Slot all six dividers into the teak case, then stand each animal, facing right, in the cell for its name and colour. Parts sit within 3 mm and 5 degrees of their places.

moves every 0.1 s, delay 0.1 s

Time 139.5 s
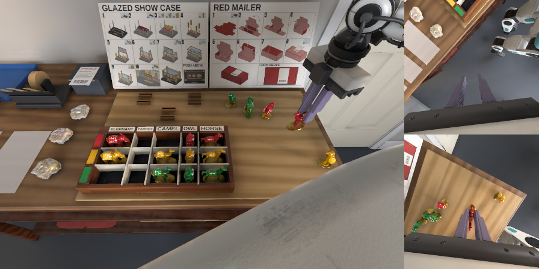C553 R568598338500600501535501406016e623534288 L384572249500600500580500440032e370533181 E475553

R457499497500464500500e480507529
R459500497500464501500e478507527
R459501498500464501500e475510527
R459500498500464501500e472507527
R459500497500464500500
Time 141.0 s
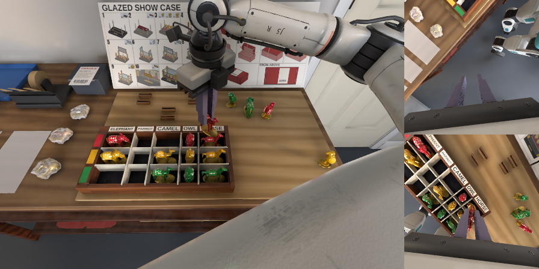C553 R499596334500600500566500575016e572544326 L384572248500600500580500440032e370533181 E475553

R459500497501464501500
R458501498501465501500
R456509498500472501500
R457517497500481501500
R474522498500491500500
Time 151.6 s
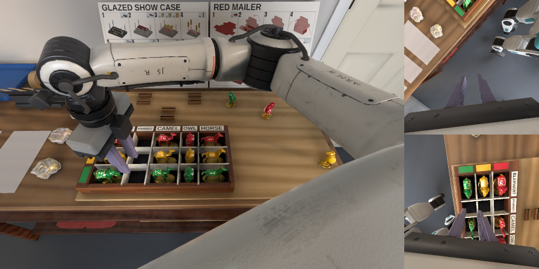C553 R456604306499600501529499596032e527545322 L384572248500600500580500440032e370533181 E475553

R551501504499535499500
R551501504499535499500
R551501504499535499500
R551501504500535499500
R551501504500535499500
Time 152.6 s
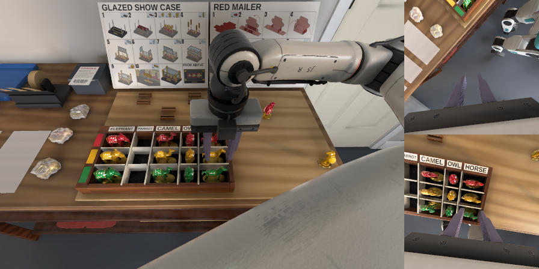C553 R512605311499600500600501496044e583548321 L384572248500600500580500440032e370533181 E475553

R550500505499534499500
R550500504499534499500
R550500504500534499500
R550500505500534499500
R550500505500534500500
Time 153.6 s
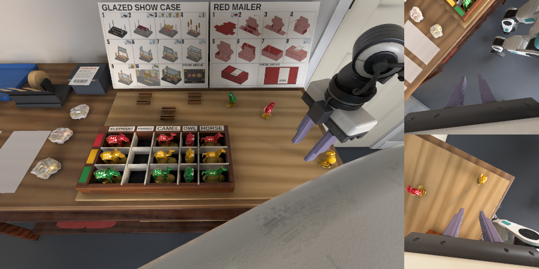C553 R567605315500600500521500402044e628529276 L384572248500600500580500440032e370533181 E475553

R552501505500526499500
R549503504500518499500e503489470
R535506503500509500500
R520508502
R508505501
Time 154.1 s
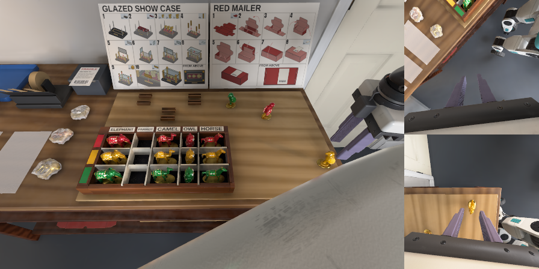C553 R590607317499600500485500401044e631521257 L384572249500600500580500440032e370533181 E475553

R502501501500500499500
R500500500
hold
R499502500
R499512500500501500500
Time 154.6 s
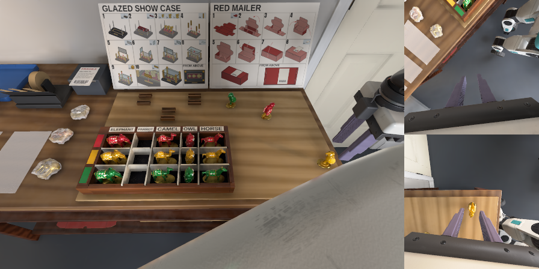C553 R592608317500600500485500401044e631520257 L384572248500600500580500440032e370533180 E475553

R498522499500503500500
R499524499500503500500
R500519500500501500460
R500510500500500500460
R499503500500500500460
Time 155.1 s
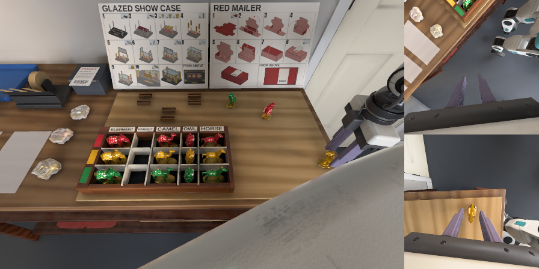C553 R591618317500600500482500402044e631521260 L384572248500600500580500440032e370533181 E475553

hold
R500500500500500500460
R500500500500500500476
R500498500
R500488500
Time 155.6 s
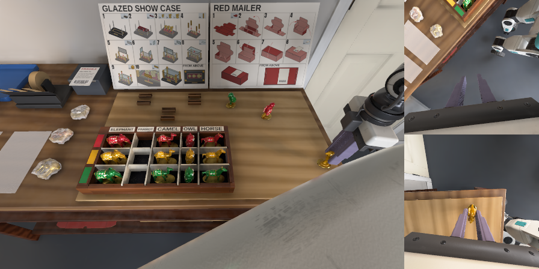C553 R591619317500600500482500402023e631521261 L384572248500600500580500440032e370533181 E475553

R500474500
R497458500
R491450500500498500500e501502491
R471462500500489500500e500509511
R452481500499478500500e498515534
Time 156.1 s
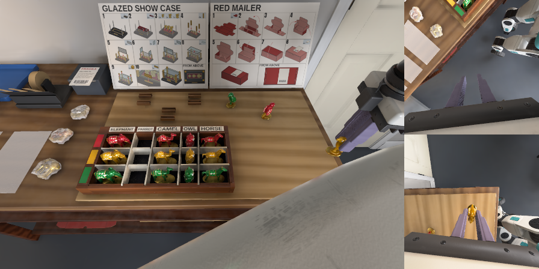C553 R588599317500600501485501401023e631520256 L384572249500600500580500440032e370533181 E475553

R447494500499470500500
R451499500500466500500
R453500500500464501500
R453500501500464501500
R453500501500464500500
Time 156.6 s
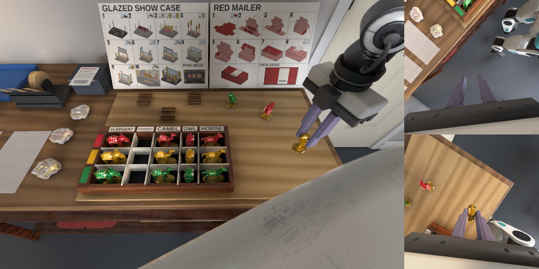C553 R561597317500600500544500410023e627529279 L384572249500600500580500440032e370533181 E475553

R454500500500464500500
R454500500500464501500
R454500500500464501500e463518541
R453500500500464500500e458514540
R453500500500464500500
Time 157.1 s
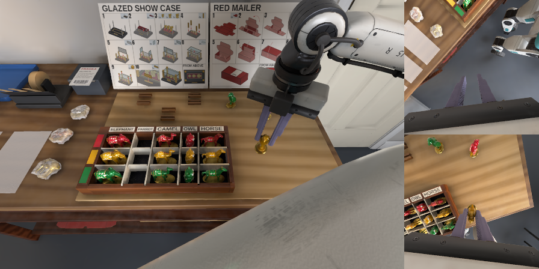C553 R535597318500600500592500460023e610542304 L384572248500600500580500440032e370533181 E475553

R454500500500464501500
R454500501500464501500
R453500500500464501500e455498523
R454500500500464501500e456493519
R454500500500464501500e457490516
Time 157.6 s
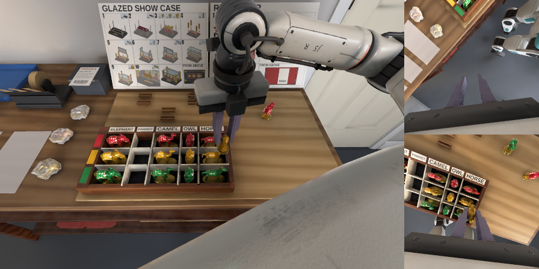C553 R510597318501600500596499528023e585546321 L384572248500600500580500440032e370533181 E475553

R454500500500464501500e457488513
R454500501501463501500
R454500500500463501500
R454500500500464501500
R453500501500464501500
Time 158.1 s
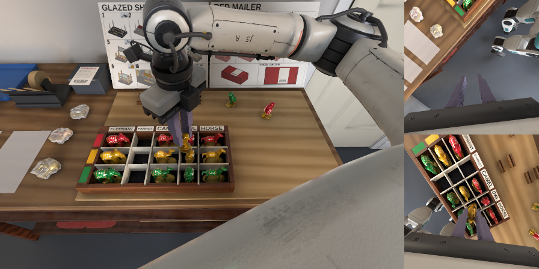C553 R484596318501600499556500583023e560542328 L384572249500600500580500440032e370533181 E475553

R451500500501464501500
R450501500501466501500
R451509500500475501500
R457518501500486501500
R474522501500494501500
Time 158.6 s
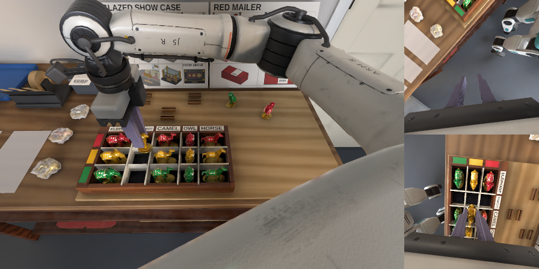C553 R458599319501600499502501600023e534540325 L384572248500600500580500440032e370533181 E475553

R491521500
R500513500
hold
hold
hold
R501508499
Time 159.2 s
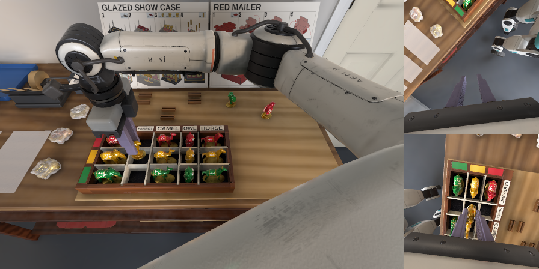C553 R453606319500600500499500600023e528544323 L384572248500600500580500440032e370533181 E475553

R501516499
R501519499
R501518499
R500514500
R500510500501500500510
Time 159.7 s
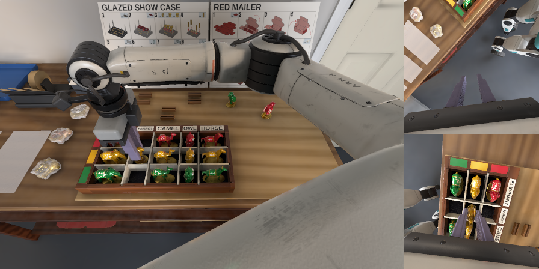C553 R454614318500600500499500600023e529548322 L384572248500600500580500440032e370533181 E475553

hold
R500501500
hold
hold
hold
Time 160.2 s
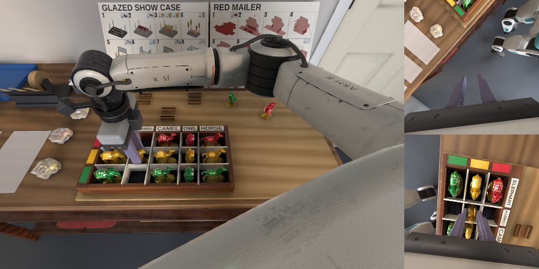C553 R454616318500600500499500600033e529549322 L384572248500600500580500440032e370533181 E475553

hold
hold
R500488500
R502477501
R515474507
R530477514499499500512
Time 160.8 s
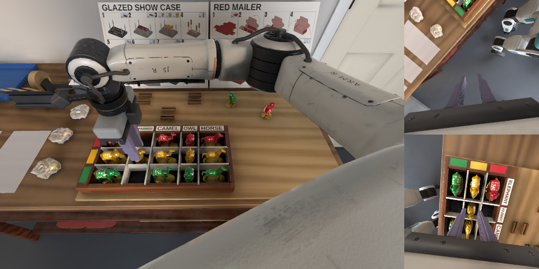C553 R455610319500600501499499600033e529546323 L384572248500600500580500440032e370533181 E475553

R543486520499496500500
R550496524500494500500
R553500525500493500500
R553500524500493499500
R553500524500493499500
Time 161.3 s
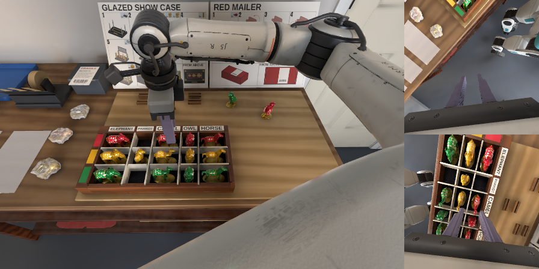C553 R480605331499600501490499600045e553543328 L384572248500600500580500440032e370533181 E475553

R553500525499493499500
R553500525499492499500
R553501525500492499500
R553500525500493500500
R552500525500493500500
